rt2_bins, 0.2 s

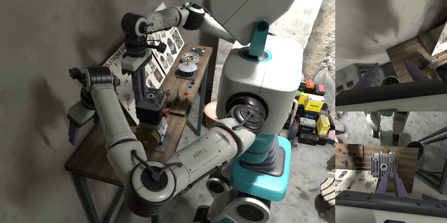R 420 108 253, 0 0 -100, -1 100 0, 21. L 509 318 230, 42 -7 -91, -18 -98 0, 93. Base. Camera 34 773 824, 29 -70 -65, -92 -39 0

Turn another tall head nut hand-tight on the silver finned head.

0 128 128 128 128 128 195 213 128 128 128 128 128 128 70 128 128 128
